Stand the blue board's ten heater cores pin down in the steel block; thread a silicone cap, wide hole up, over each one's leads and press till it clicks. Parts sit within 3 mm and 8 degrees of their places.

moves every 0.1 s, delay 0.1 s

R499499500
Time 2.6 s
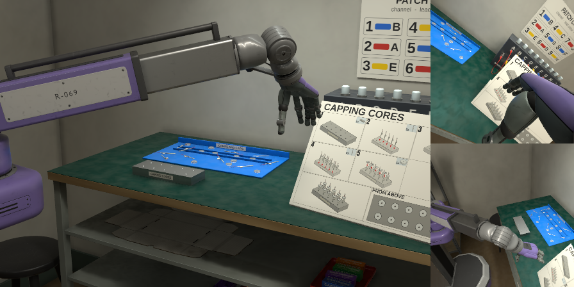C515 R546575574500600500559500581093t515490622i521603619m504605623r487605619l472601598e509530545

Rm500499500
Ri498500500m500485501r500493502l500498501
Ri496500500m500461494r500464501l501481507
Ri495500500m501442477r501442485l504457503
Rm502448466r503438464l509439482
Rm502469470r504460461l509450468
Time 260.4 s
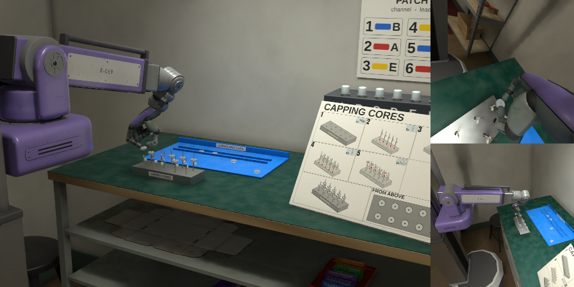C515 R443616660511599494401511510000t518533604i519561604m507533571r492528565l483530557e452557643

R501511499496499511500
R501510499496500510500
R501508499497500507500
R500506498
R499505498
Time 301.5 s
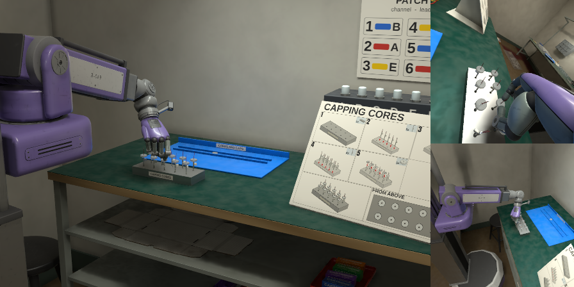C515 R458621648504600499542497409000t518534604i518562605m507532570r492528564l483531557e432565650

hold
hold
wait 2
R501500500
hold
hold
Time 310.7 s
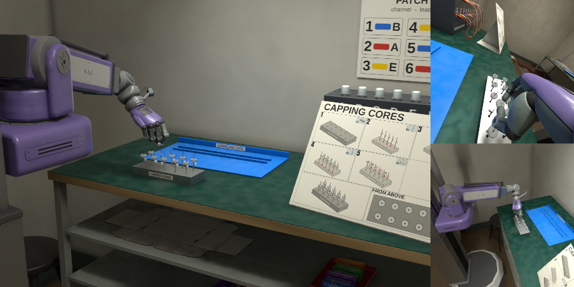C515 R455613662520598505563491423000t518533604i519561604m507533570r492528564l483531557e419561655

R501502499
R501502499
hold
R502500500
hold
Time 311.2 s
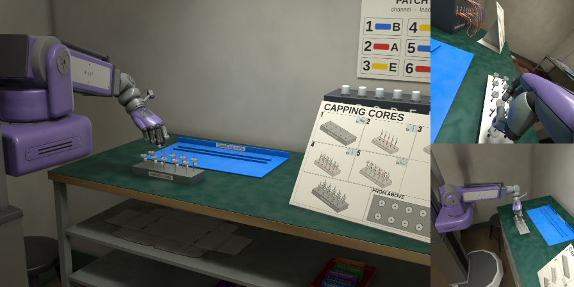C515 R455614662520598505563491423000t518533604i519561604m507533570r492528564l483531557e419562655

hold
R501500499
hold
hold
hold
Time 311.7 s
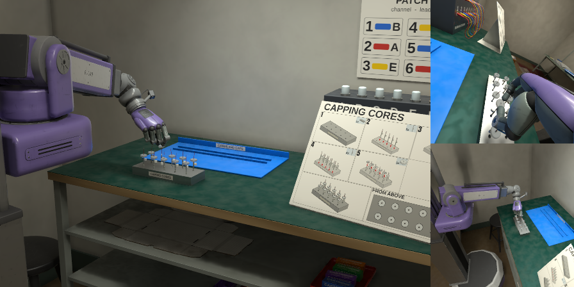C515 R456614662520598505563491423000t518533604i519561604m507533570r492528564l483531557e419562655

hold
R501499499
R502499499
hold
R501501499
R500502499t499504497
R500502499
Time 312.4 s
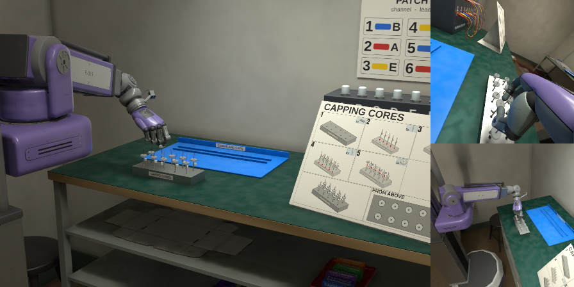C515 R456615662520598505563491423000t518533604i519561604m507533570r492528564l483531557e420562655

hold
hold
hold
R501504499499500505500
R501508499498500509500
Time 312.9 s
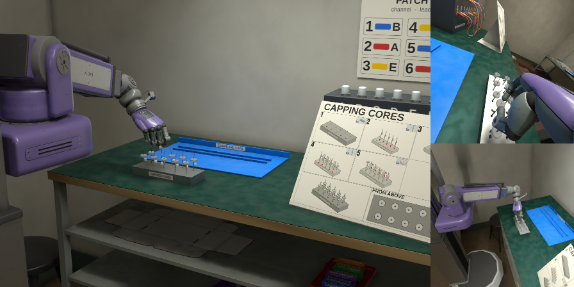C515 R456615662519598505563492423000t518534604i519562604m507533570r492528564l483531557e420563655

R501509499497500511500
R500508499497500511500
R500507499498500507500
R500506499
R500505499
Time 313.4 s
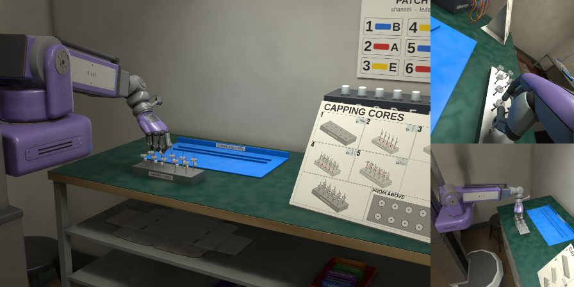C515 R455620662503600501564499423000t518534604i519562604m507533570r492528564l483531557e426564657

R500504499
R500503499
hold
R500501499
R500499499
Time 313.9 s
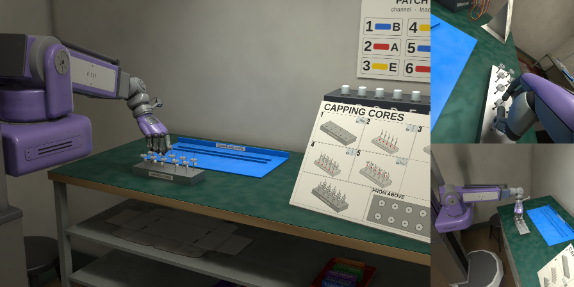C515 R455621662503600501564499423000t518534604i519562604m507533570r492528564l483531557e426565657

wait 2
Rt500503498i501496498
R500499499t500501499i500498499r500500499
R500498499t500499500i500501500r500500499
R501497500r499500500
R501495500t500498500i500502500r499500500
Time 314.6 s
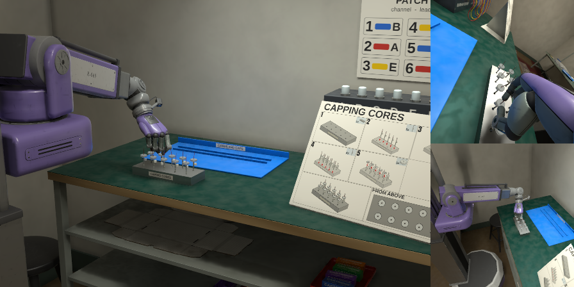C515 R455621662503600501564499423000t518533604i518562604m507533570r492528564l483531557e426564657

R500493499t500496500i499504501m500501506r500500503l500500502
R500488499t500493501i499506501m500502509r500501506l500501508
R501483499t500493502i499506501m500502509l500500506
R501478499t499496500m500501505r499503507l500501509
R500473499m500501507r499502507
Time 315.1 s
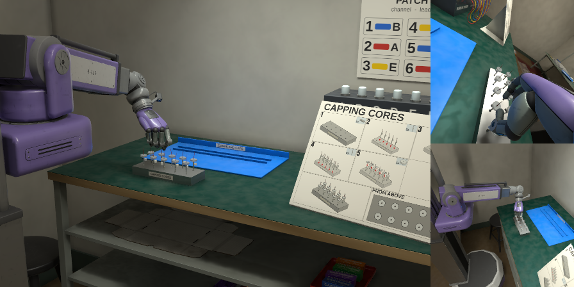C515 R455615662503600501564499423011t518526605i518569605m507535579r492529571l482531563e426558657

R500466499l500501506
R500461499m499501505
R501468499m499501503r500500502
R501478499r500500501l500501502
R501489499
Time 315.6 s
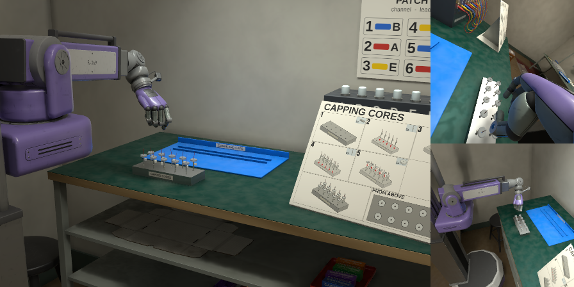C515 R455598662503600501564499423012t517525604i517570605m506536586r491531578l482532569e425545656

Rm500501501
hold
hold
hold
hold
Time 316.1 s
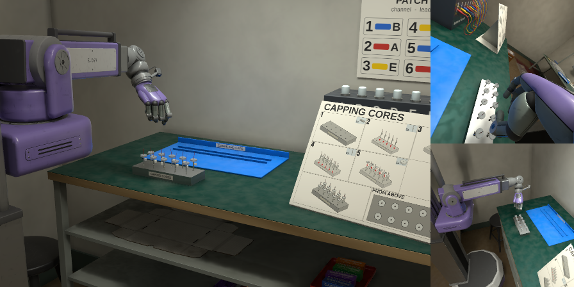C515 R455596662503600501564499423013t517525604i517570605m506536587r491531578l482532570e425544656

hold
hold
hold
hold
hold
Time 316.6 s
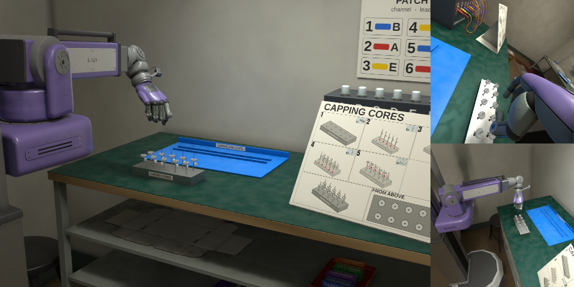C515 R455596662503600501564498423013t517525604i517570605m506536587r491531578l482532570e425544656

done
